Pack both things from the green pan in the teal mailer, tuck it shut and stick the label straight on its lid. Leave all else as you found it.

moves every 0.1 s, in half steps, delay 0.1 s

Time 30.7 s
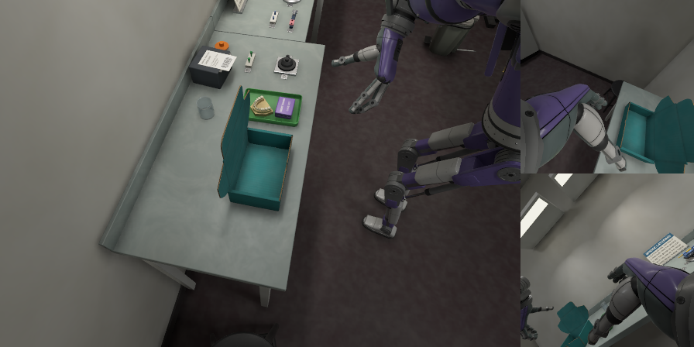C561 R616634467437508423425469558096t515488623i521606624m504606625r487607622e737633493 L547621370430571503467464587096t515512623i521394624m504394625r487393622e585546329

hold
B500502502
B502506506
B504512513
B505518520
B506523525
B507528530
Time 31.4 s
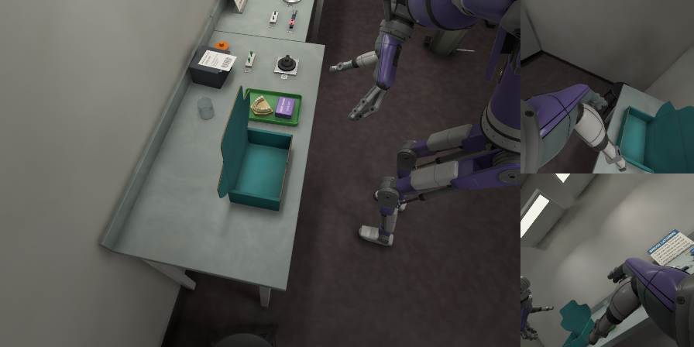C561 R609634460441508420422469555096t515488623i521606624m504606625r487607622e727633491 L544621361430571500463464586096t515512623i521394624m504394625r487393622e583546320

B508532535
B509535538
B510537540
B510538541
B510538541
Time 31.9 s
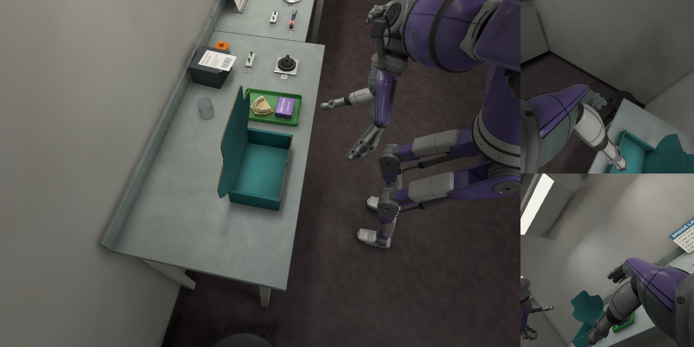C561 R591634441450508414416469545096t515488623i521606624m504606625r487607622e706633486 L539621334430571492454464581096t515512623i521394624m504394625r487393622e582546300

B509536540
B509534537
B508530533
B507527530
B506522524
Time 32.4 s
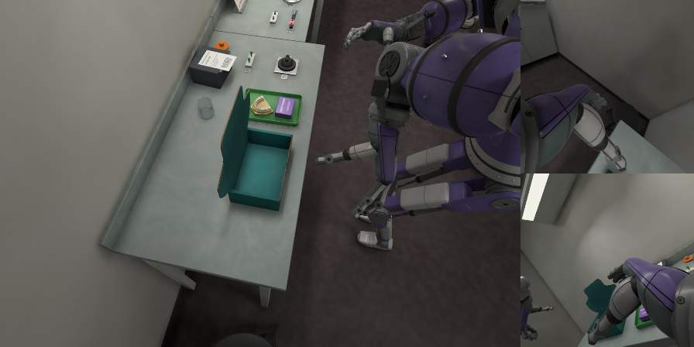C561 R573634415463508408411469533096t515488623i521606624m504606625r487607622e681633476 L536621303432571482443464574096t515512623i521394624m504394625r487393622e583546275

B504517518
B503510511
hold
hold
hold
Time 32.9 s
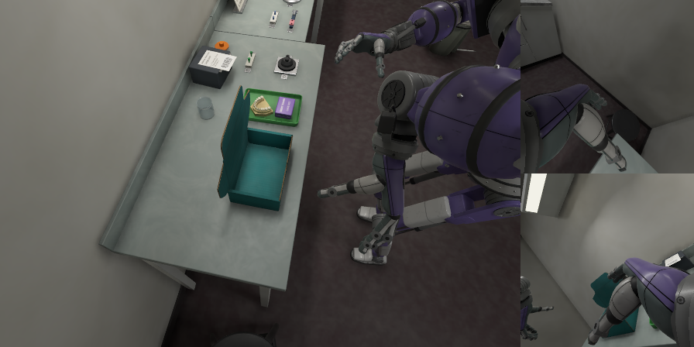C561 R566634404468508406409469528096t515488623i521606624m504606625r487607622e671633471 L536621289433571478439464570096t515512623i521394624m504394625r487393622e585546265

hold
hold
hold
hold
hold
R491512511508506501500 L499510506514490497500
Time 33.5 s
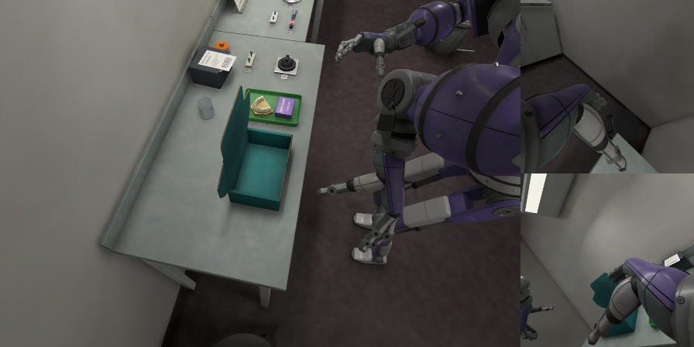C561 R567634405468508406409469528096t515488623i521606624m504606625r487607622e671633471 L536621290433571478439464570096t515512623i521394624m504394625r487393622e585546265

R482526520516510503500 L497522510529478492500
R476536528522514504500 L495528516537472489500
R474538530526516504500 L494528521541472489500
R473540534528516504500 L492524525545470490500
R473540532528514502500 L490520527546468492500
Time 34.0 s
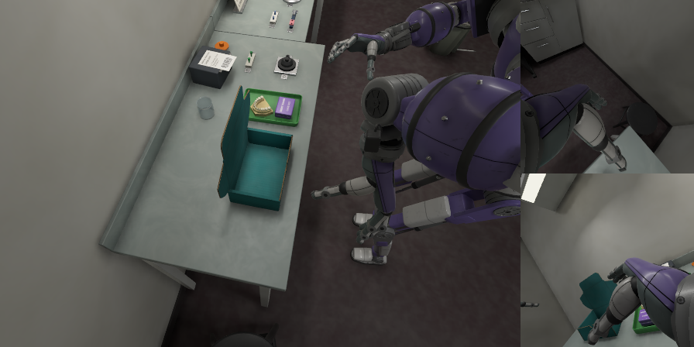C561 R562641410459520411413462531096t515488623i521606624m504606625r487607622e671634470 L535626293442580485425454549096t515512623i521394624m504394625r487393622e584551261

R474538530528514502500 L486518529547468492500
R475536532530514501500 L483514534549466492500
R474534530530512499500 L479508536550466494500
R474532530530510499500 L475504536552466494500
R476528528530510499500 L473502534552466496500
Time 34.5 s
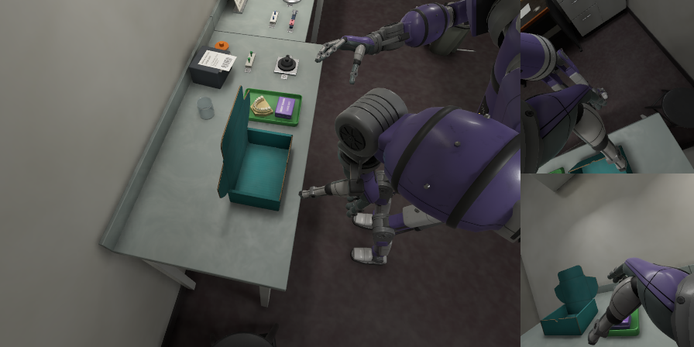C561 R555652419449541425417453530096t515488623i521606624m504606625r487607622e668635471 L532630302449586505414449502096t515512623i521394624m504394625r487393622e585561255

R478526526530510497500 L471498533550464496500
R478522524532508497500 L468494531552464494500
R478518522532506497500 L466490529552464494500
R478514520532504495500 L464490525550464494500
R479510516530504496500 L463490519550464494500
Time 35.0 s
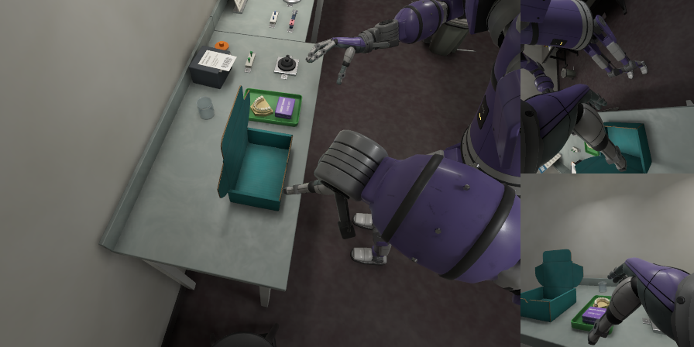C561 R548659426445561443418447522096t515488623i521606624m504606625r487607622e663632475 L524629312448581527419464454096t515512623i521394624m504394625r487393622e587571250

R479506514532502495500 L465490515550462494500
R479504512532502495500 L465490509550462494500
R481498510532500493500 L464492505547462492500
R481494508532498493500 L466494499547462490500
R480492506530496494500 L467496493547462488500
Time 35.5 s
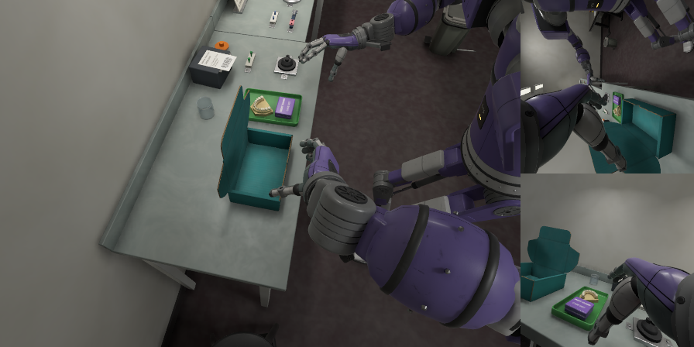C561 R543661431447578465416446507096t515488623i521606624m504606625r487607622e650622484 L513626316441568542443501418096t515512623i521394624m504394625r487393622e591583245

R482490502530494494500 L469500489547460486500
R482486498529494492500 L471506484547460484500
R482484496531492491500 L472510480545460484500
R481486494529490492500 L476514476543460482500
R483486489528488494500 L480518474543460480500
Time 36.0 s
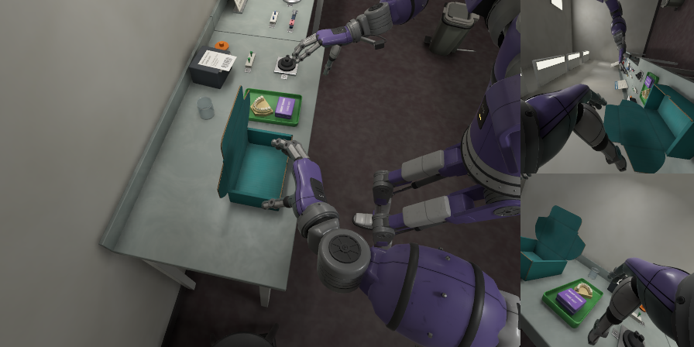C561 R538659431454587484413452490096t515488623i521606624m504606625r487607622e642617486 L506626313434559546474539412096t515512623i521394624m504394625r487393622e595590243

R483484487528486494500 L483522469542458478500
R481484486528484494500 L485528469542458474500
R481488484528482494500 L490532471540462473500
R482492481526482494500 L494538470540462473500
R482494481524480494500 L496542472540462471500e518526498
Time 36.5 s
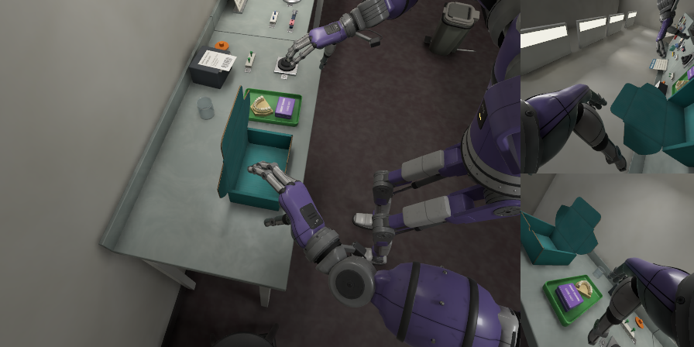C561 R534655429460592500413462468096t515488623i521606624m504606625r487607622e631617486 L501633305430557543516571431096t515512623i521394624m504394625r487393622e601597242

R482498479524478496500 L498544476539462467500e522528498
R480502478524478496500 L498546480537464463500e524544502
R482506479522478496500 L499546486537466461500e535566505
R482508479520476498500 L495544492537468459500e540600519
R482514479520474498500 L492544499534472455500
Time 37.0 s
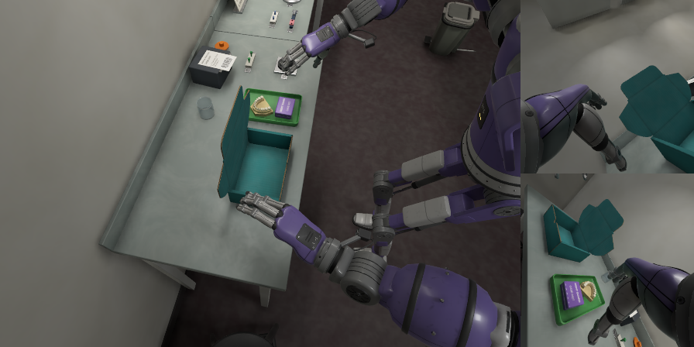C561 R529655424463592513420475446096t515488623i521606624m504606625r487607622e621618483 L501644299435564541556577468096t515512623i521394624m504394625r487393622e608608242

R482514477518474500500 L480534506530476453500e524658566
R482518479518476500500e467498491 L470526504526478452500e490624567
R482520479518474500500 L459514491522482450500e455556542
R482520479516474503500 L454500478518484450500
R484522477516474503500 L457488465514490451500
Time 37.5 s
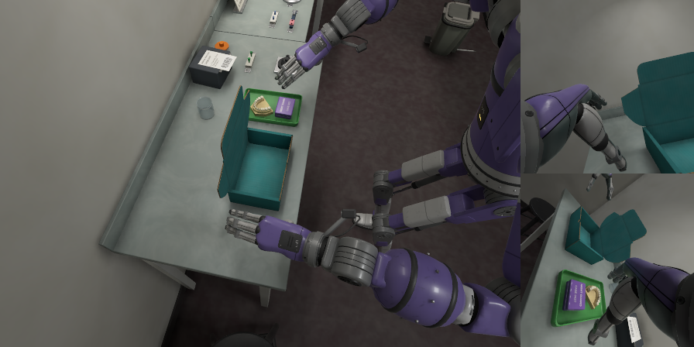C561 R525659419459589519435486425096t515488623i521606624m504606625r487607622e612618481 L495653299456576548587550501096t515512623i521394624m504394625r487393622e608636254

R486524479516472503500 L464480457514496453500
R486522479514472505500 L478468456519504458500
R486522479514474505500 L493464462525510462500
R489520483512476505500 L506458473528516470500
R491516487510480503500 L511460485524518480500
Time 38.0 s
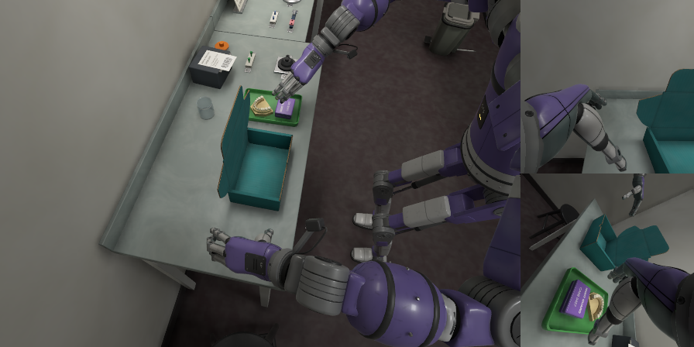C561 R520666413450584521457497410096t515488623i521606624m504606625r487607622e605619477 L490646290491577563600507505096t515512623i521394624m504394625r487393622e590625253

R495510492506488501500 L509472493517512489500
R496502496 L504488498508506495500
L502498500
hold
hold
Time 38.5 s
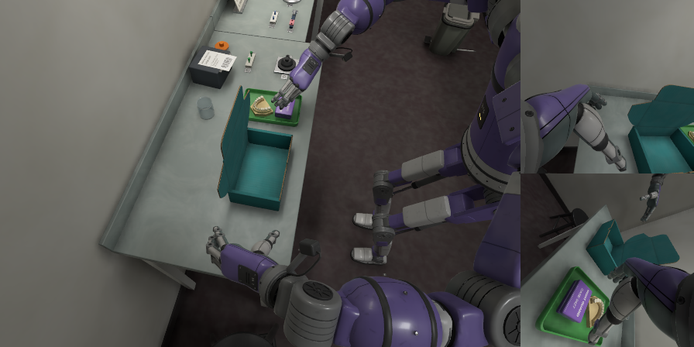C561 R519667411448583520464500407096t515488623i521606624m504606625r487607622e603619476 L492641289501571571600500498096t515512623i521394624m504394625r487393622e588624254

hold
Rm500499500
Ri498500500m500485500r500492501
Ri496500500m500453485r500462496
Ri495500500m501444465r502437471
Rm502457453r502445450
Ri498500500m502481463r503471453
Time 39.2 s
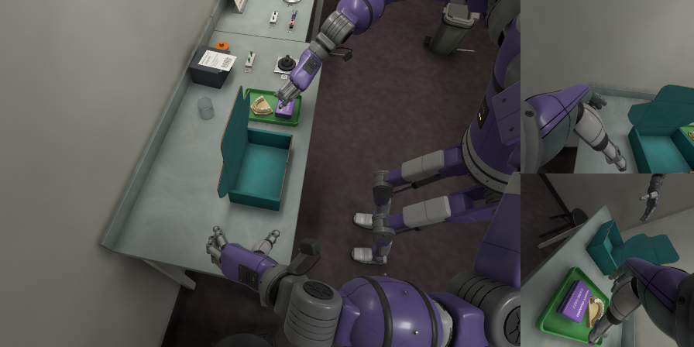C561 R519667411448583520464500407076t515488623i517605624m505554602r488555607e603619476 L492641289501571571600500498096t515512623i521394624m504394625r487393622e588624254

Rr501494471
Rr500500490
Rr500501495
R500510502t500505501i499496501
R501528506
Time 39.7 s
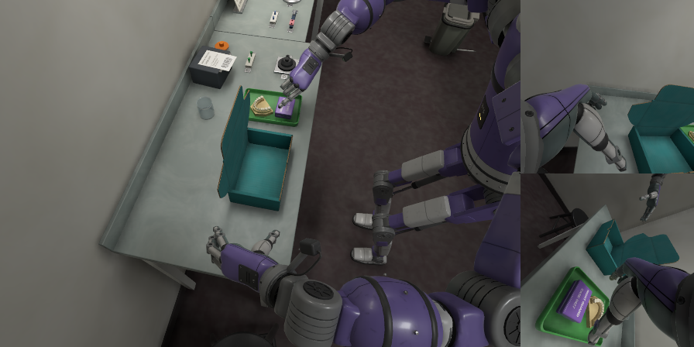C561 R519667411448583520464500407071t515488623i516605624m506543575r490540567e603619476 L492641289501571571600500498096t515512623i521394624m504394625r487393622e588624254

R501532508t500505501i500496501
R501520506t500503501i500496501
Rt500509502i500490502m500500498r500500499
Rt500503500i500497500m500500499r500499500
Rt500506501i500494501r500500499
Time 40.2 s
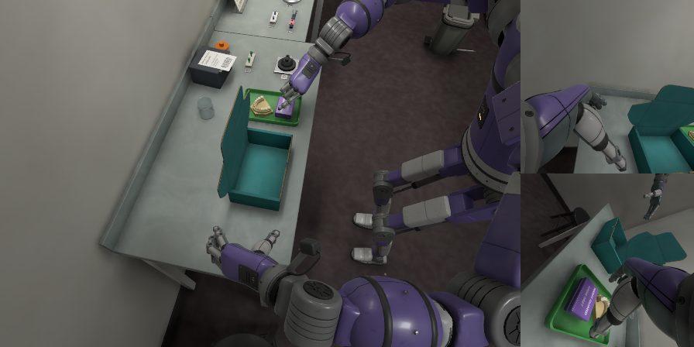C561 R519672413448583520464500407057t515497625i515595626m506544574r490541566e604621476 L492641289501571571600500498096t515512623i521394624m504394625r487393622e588624254

Rt500514501i501487501m500500497r500500497
Rt500498499i500502499m500500501r500500501
R500510498m500500501r500500501
R500530498r500500502
R502546500
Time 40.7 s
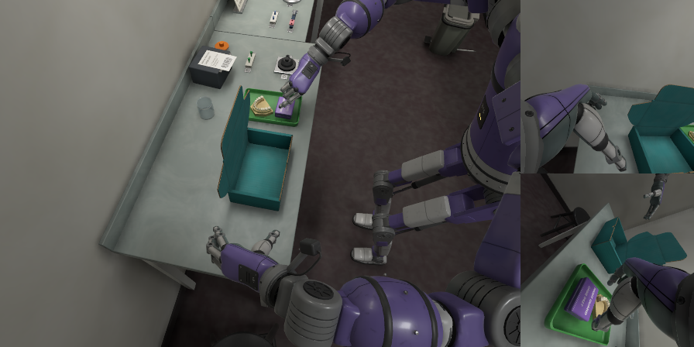C561 R519673413448583520464500407052t515501625i515593626m506543574r490540566e604621476 L492641289501571571600500498096t515512623i521394624m504394625r487393622e588624254

R500548502i500501500
R500542500
R500532500
R502520500
R500510500
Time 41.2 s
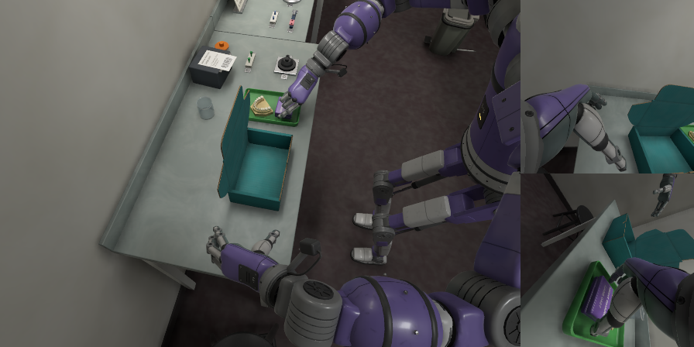C561 R519683413448583520464500407058t515497624i515597625m506543574r490540566e605626474 L492641289501571571600500498096t515512623i521394624m504394625r487393622e588624254

hold
hold
hold
Rt500506500i500494500
hold
Rt500506500i500494500
